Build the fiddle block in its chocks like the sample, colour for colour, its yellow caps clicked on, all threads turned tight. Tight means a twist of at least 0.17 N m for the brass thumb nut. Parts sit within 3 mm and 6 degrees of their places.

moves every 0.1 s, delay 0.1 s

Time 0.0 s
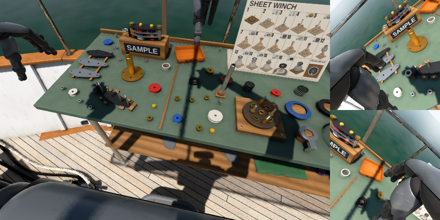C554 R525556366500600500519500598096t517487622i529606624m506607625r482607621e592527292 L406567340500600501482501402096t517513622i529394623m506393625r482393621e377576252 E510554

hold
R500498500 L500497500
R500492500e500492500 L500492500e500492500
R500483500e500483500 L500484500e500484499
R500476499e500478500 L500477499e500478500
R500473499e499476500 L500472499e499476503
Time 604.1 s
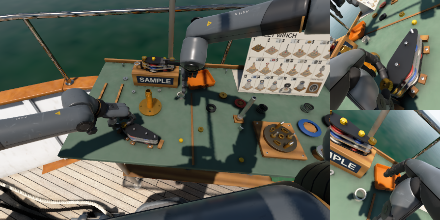C554 R522611371500600500526500597071t517487622i529605624m506544575r487540567e584520311 L459635329500600499411500455008t518471608i525438610m506455563r486457557e376557259 E490554

L500498502499540500500t502484493i499518489
L501498502499544500500t502487495i499515491
L501498502499546500500t501492497i499511494
L501497501499540500500t501497499i500504498e520507527
L501497501499530500500t500501500i500499500
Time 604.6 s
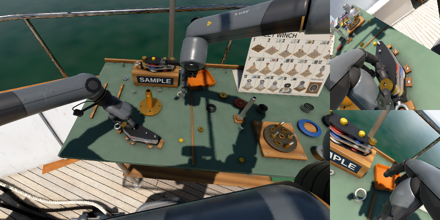C554 R522611371500600500526500597071t517487622i529605624m506544575r487540567e585520310 L460635329500600500406500535009t518471608i525438610m506455563r486457557e385559275 E490554

L500498501499517500500t500501500
L500499501499507500500t500502500i500499499
Lt500503500i500499499
L499499500500500500500t500504500i500497499
Lt500502500i500497500
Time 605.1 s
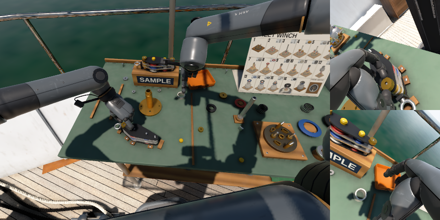C554 R522611371500600500526500597071t517487622i529605624m506544575r487540567e585520310 L460635329500600500413500549013t518474608i526434610m506455563r486457557e388559278 E490554

Li500498500
Li500498500m500501504r500501503
L501501499i500499500m500500506r500502506e500511497
Li500500499m500500506r500502507e500523493
L501501499m500500506r500501505e502529492
L501500499500501500500m500500505r500500504e504530491
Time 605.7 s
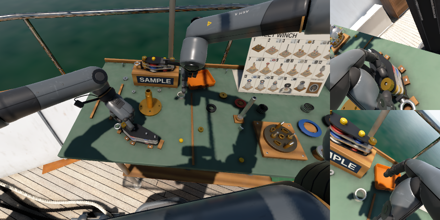C554 R522611371500600500526500597071t517487622i529605624m506544575r487540567e585520310 L460635329500600500413500549016t518475608i526431609m506455569r487459562e388564276 E490554

Lm500501504e506530491
L501501499e507529491
Le505520494
Lm500500501
hold
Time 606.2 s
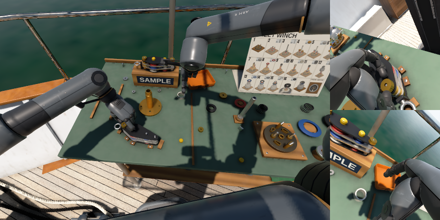C554 R522611371500600500526500597071t517487622i529605624m506544575r487540567e585520310 L460635329500600500413500549015t518475608i526432609m506457574r487459566e391578272 E490554

hold
L498499499500501500500
L496499498500500500500
L497499499500490500500
L498500500500478500500
